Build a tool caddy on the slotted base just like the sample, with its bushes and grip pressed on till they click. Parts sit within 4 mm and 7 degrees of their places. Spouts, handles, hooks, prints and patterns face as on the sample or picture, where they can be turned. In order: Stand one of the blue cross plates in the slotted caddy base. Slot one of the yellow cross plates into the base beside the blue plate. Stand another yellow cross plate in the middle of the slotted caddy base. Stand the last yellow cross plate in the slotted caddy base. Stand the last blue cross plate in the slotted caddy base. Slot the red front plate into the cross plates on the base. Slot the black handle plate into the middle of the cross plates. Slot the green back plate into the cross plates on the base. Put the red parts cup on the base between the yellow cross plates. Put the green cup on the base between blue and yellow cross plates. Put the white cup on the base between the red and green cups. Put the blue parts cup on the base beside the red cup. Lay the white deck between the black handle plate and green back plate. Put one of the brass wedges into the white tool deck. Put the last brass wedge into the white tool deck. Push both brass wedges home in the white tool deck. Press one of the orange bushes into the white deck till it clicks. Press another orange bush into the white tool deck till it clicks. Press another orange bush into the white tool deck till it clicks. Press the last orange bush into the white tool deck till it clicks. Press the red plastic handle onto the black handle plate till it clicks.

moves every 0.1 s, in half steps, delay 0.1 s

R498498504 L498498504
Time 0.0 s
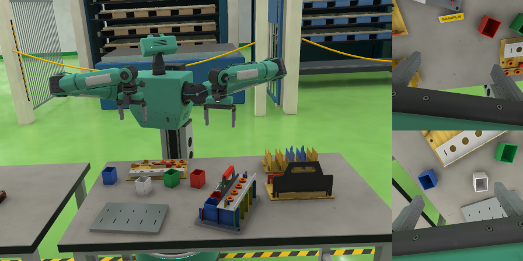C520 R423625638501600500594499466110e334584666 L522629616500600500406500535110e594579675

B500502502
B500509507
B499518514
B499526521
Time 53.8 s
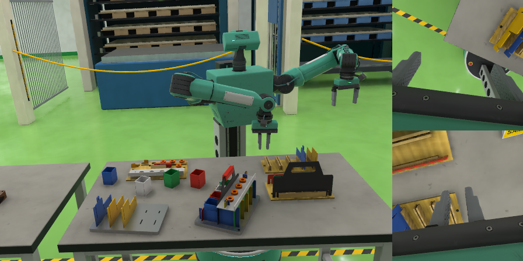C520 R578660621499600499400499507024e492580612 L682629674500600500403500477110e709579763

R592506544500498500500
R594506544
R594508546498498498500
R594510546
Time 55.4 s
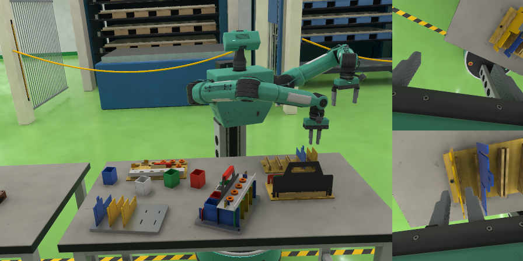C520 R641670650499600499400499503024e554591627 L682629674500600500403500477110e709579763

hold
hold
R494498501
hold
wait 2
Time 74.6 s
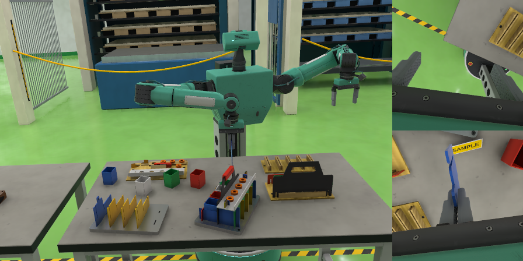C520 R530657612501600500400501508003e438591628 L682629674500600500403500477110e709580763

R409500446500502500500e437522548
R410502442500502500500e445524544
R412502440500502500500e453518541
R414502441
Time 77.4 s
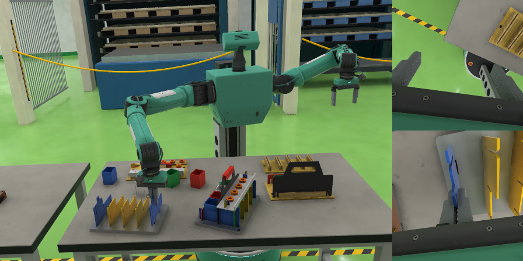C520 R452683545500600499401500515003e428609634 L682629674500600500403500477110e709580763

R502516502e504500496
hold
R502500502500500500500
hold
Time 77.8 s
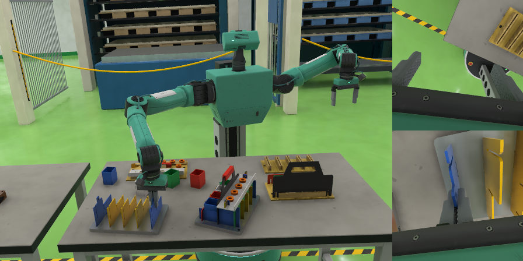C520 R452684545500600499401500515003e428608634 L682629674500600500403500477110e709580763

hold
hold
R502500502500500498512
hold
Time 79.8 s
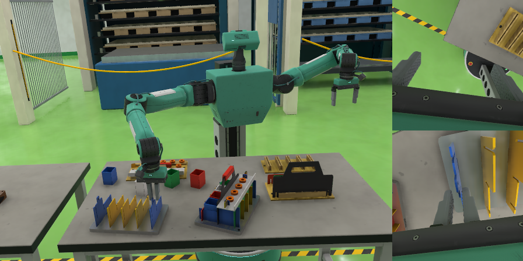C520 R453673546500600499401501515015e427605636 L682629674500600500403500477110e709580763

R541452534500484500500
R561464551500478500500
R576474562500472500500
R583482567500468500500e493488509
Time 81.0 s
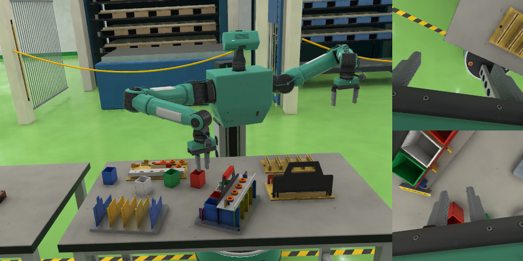C520 R509664583500600498415499448028e429598634 L682629674500600500403500477110e709580763

R598504547500466500500
R598506545500466500500
R598508543500468500500
R598506541500468498500e575490454
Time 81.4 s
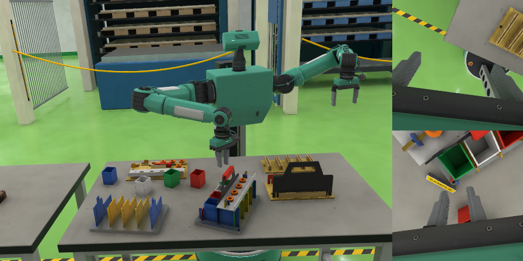C520 R529665591499600498429498430028e442597624 L682629674500600500403500477110e709579763

R601506537502468498500e581490454
R601508535500468500500e587496455
R601510533500468500500e593504458
R602510529500468498500e594502464
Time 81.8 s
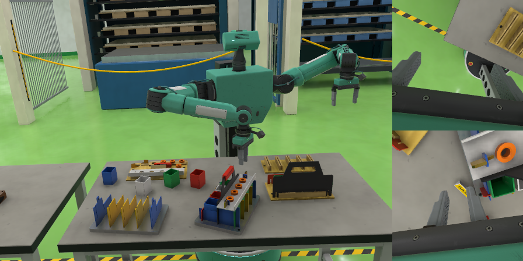C520 R552667599499600499448499415028e461595615 L682629674500600500403500477110e709579763

R604512527500466498500
R602512525500468500500
R602512523500468500500
R603512519500468498500
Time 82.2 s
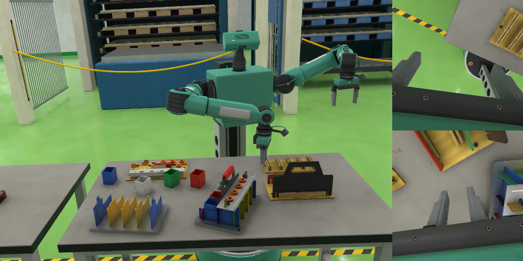C520 R575670604499600499471499404028e484597609 L682629674500600500403500477110e709580763

R601514517500470498500
R591514514500474498500
R577516512500476500500e582512501
R553514508498482500500
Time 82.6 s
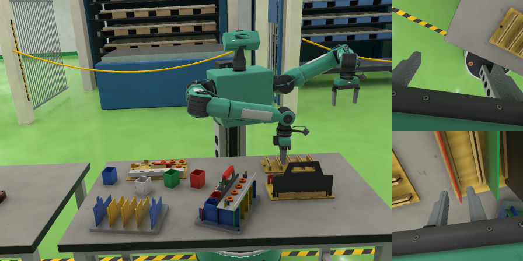C520 R596674607500600499492499400028e504600607 L682629674500600500403500477110e709579763

R532510503498490498500
R514506501
hold
hold
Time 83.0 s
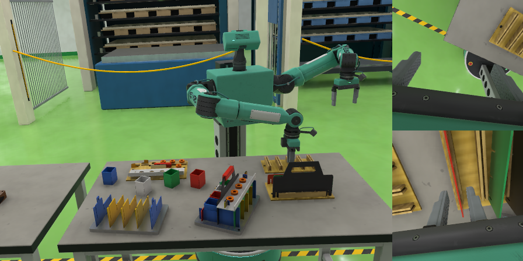C520 R601676608500600499497499400028e509602608 L682629674500600500403500477110e709579763

hold
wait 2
R496498502
hold
R496498502500498500500
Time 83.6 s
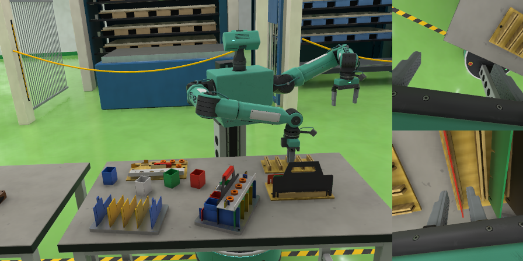C520 R601676608500600499497499400028e509602608 L682629674500600500403500477110e709579763

hold
R498498502500500500500
hold
R498508502
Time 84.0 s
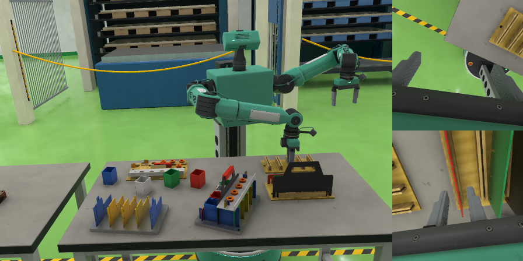C520 R601676608500600499497499400028e509602608 L682629674500600500403500477110e709579763

R498524504
R497538506
R497548506
R497550506502500498500
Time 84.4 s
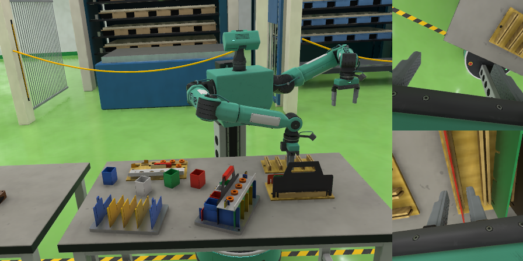C520 R601684608500600499497499400028e510606607 L682629674500600500403500477110e709579763

R498544504
R498534502
R500526502
R498518502
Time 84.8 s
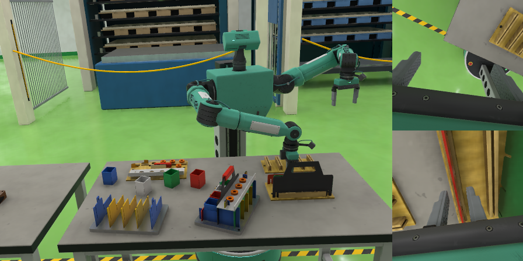C520 R601693609501600500497500400028e510611607 L682629674500600500403500477110e709579763

hold
R498500502
R498498502498500500472
hold
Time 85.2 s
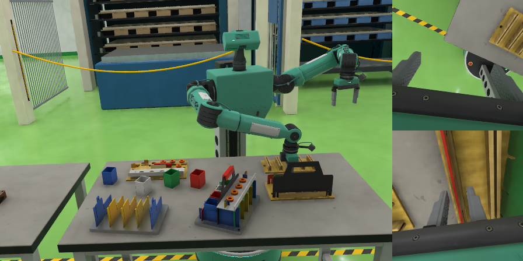C520 R601694609501600499497499400025e510612607 L682629674500600500403500477110e709579763

hold
hold
hold
hold
R498476502500500500500
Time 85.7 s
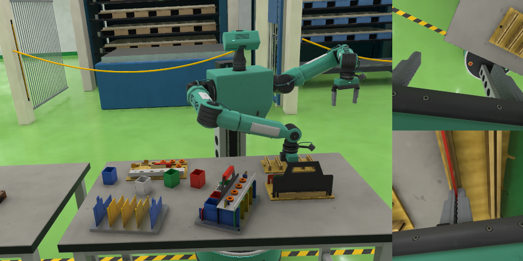C520 R601694609501600499498499400003e510612607 L682629674500600500403500477110e709579763

R496454502
R492444503
R481444504
R453448505
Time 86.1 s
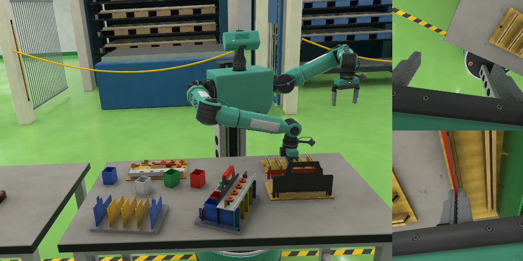C520 R599683609501600499498499400003e507606607 L682629674500600500403500477110e709579763

R425454506e432468499
R405462508500502500500e409468502
R396470509e405478506
R395476507502502500500e400486512
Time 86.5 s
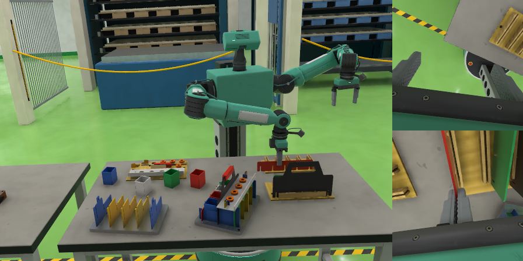C520 R583675610501600499497499400003e488599608 L682629674500600500403500477110e709579763

R395480503e400488517
R393484503500502500500e395492525
R391484500500504502500e400496530
R392488499e398500535
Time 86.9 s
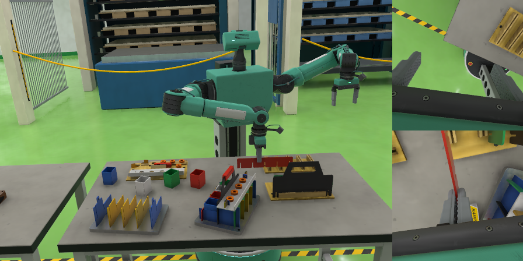C520 R560671610501600499495499400003e465597613 L682629674500600500403500477110e709580763

R392490497e397498543
R394492495500502500500
R394492491
R395492489500502500500
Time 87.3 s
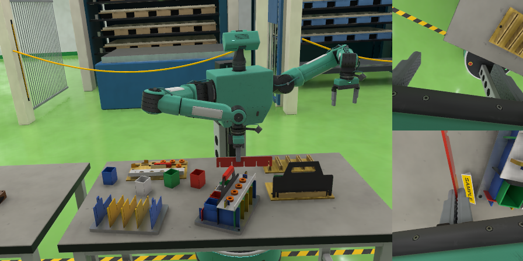C520 R536669609501600499493499400003e442598624 L682629674500600500403500477110e709580763

R393492489
R395494487502502500500e420510568
R397496483502504500500e428508569
R397496481
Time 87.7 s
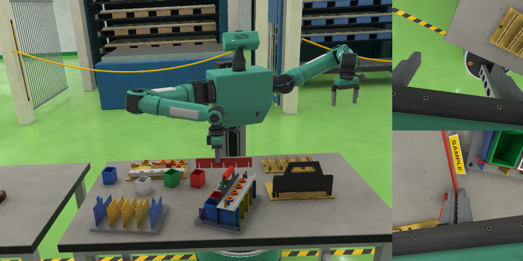C520 R510668605501600500491500400003e423601640 L682629674500600500403500477110e709580763

R398496479
R396498477500502502500
R398498475
R400498473500502500500
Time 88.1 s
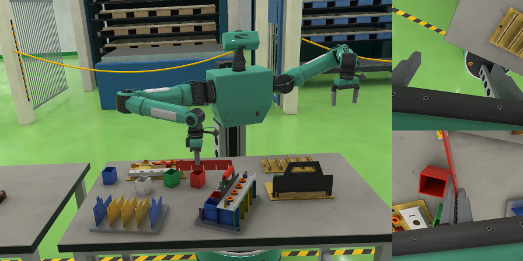C520 R490668600501600500490500400003e411606655 L682629674500600500403500477110e709580763

R401500469498504500500
R399502469
R401500467500502500500
R403500464500502500500
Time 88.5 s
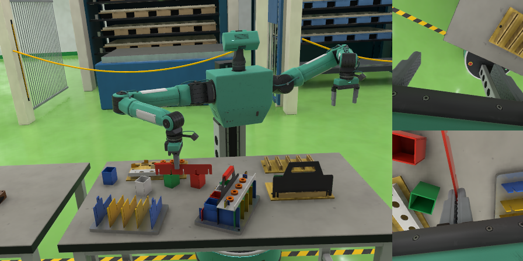C520 R467669593501600500488500401003e406610666 L682629674500600500403500477110e709580763

R404502462
R404504462500502502500
R404506460500504500500
R406508456e503492494 Le500498498
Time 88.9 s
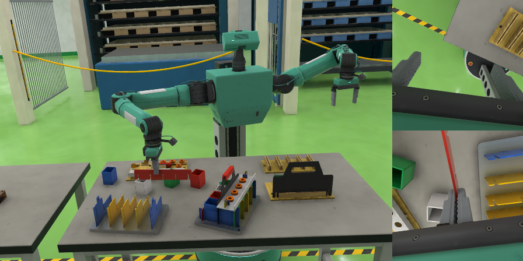C520 R445670584501600500487500401003e404611669 L682629674500600500403500477110e709580763

R410510456
R420508457498502502500
R433514465
R456514475
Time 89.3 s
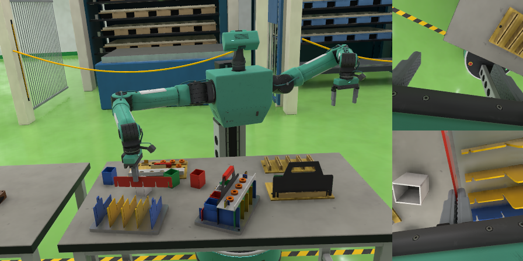C520 R426673575501600500485500401003e406610666 L682629674500600500403500477110e709580763

R475512485
R490506495
R498500502
hold
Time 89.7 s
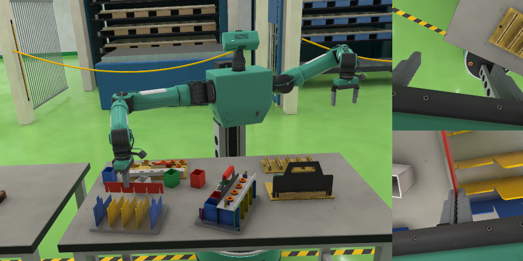C520 R421675572501600500485500401003e406610664 L682629674500600500403500477110e709580763

hold
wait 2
R504496500
R506496501
R504496502
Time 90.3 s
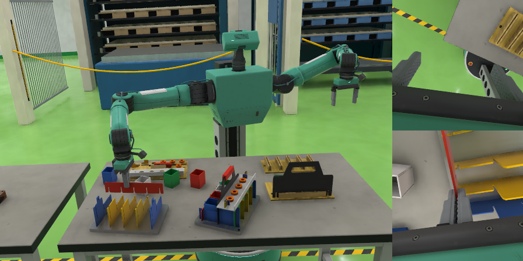C520 R421675572501600500485500401003e406610664 L682629674500600500403500477110e709580763

hold
hold
R498512498
R494526495498502500500
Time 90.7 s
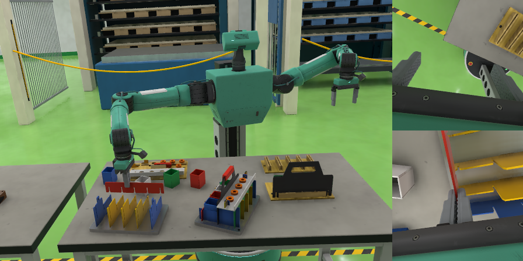C520 R421676571501600500485500401003e407610664 L682629674500600500403500477110e709580763

R496530496
R498528500
R500536502
R502544502
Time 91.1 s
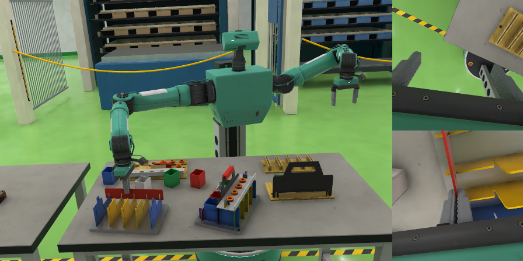C520 R421686571501600499484499401003e407611662 L682629674500600500403500477110e709580763

R502540502
R500532502
R500518502
hold
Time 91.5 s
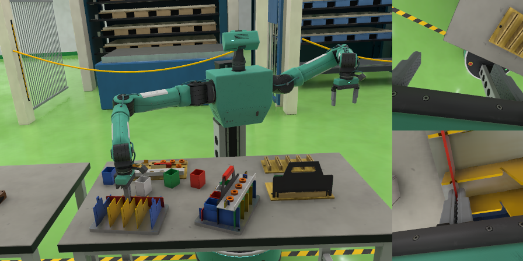C520 R420692570500600499484499401003e408612661 L682629674500600500403500477110e709580763

hold
R502498502500500500512
hold
R500498502
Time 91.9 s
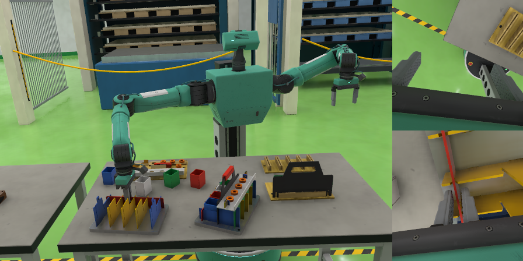C520 R421692570500600499484499401015e408612661 L682629674500600500403500477110e709580763

R500498502
hold
hold
R502478502
R504460504
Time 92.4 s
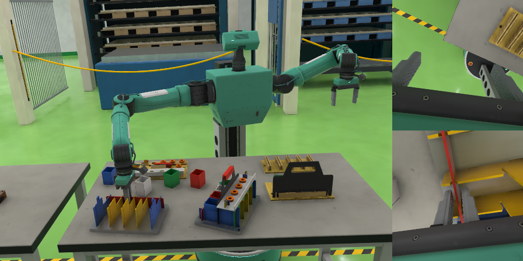C520 R421690570500600499484499401015e408612661 L682629674500600500403500477110e709580763

R521448510
R540446516500498500500
R566448523
R583452529e499488506
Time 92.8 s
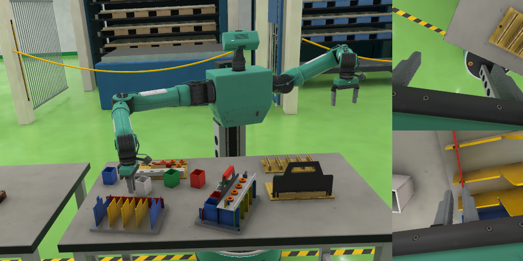C520 R429679573501600499485499401015e406611664 L682629674500600500403500477110e709580763

R591456532500498502500
R595462530
R598468528500498500500
R598468527
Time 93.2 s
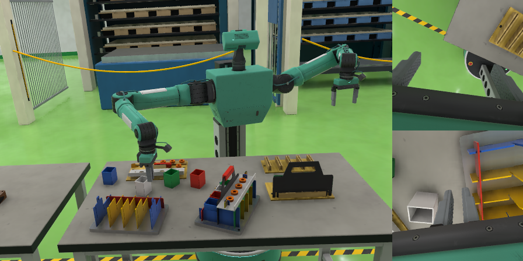C520 R450671580499600498487498401015e407609663 L682629674500600500403500477110e709579763

R598470525500498498500e517484470
R598474523502498498514e522476462
R600474521502498500500e527478455
R600476521500498500500
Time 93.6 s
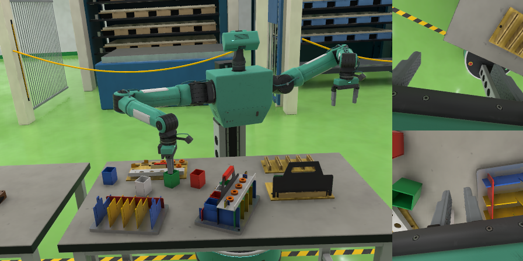C520 R472665584500600499488499401029e411605656 L682629674500600500403500477110e709580763

R601478519
R601478515500498498500
R601478513500496500500e549474441
R601480511e555470439
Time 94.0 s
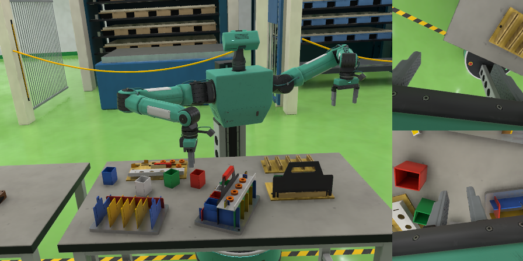C520 R498660588500600499490499401029e420600644 L682629674500600500403500477110e709580763

R602480509500498500500e561474438
R602480507e567476439
R602482505500498498500e571480441
R600482503e576480444
